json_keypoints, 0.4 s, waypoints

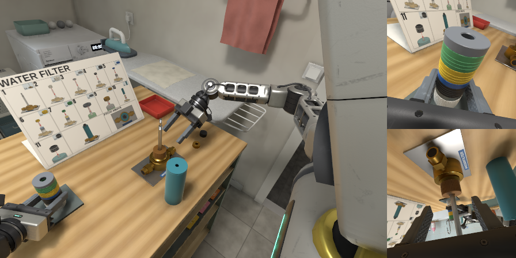R 477 -262 120, 19 75 -63, -97 24 0, 68. L 612 89 48, 41 -85 -34, -90 -44 1, 45. Base. Camera 171 179 584, 36 -69 -63, -83 -54 13
{"right": {"points": [454.6, -352.7, 195.5, 519.6, -272.9, 119.8, 434.4, -251.8, 119.8]}, "left": {"points": [562.4, 190.8, 88.4, 582.9, 75.0, 48.1, 641.3, 103.8, 47.7]}, "base": [0.0, 0.0, 0.000]}

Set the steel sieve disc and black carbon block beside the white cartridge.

{"right": {"points": [454.4, -352.7, 195.4, 519.5, -272.9, 119.8, 434.2, -251.7, 119.7]}, "left": {"points": [562.4, 190.9, 87.3, 577.9, 72.6, 47.1, 646.2, 106.2, 46.7]}, "base": [-0.3, -0.1, 0.000]}
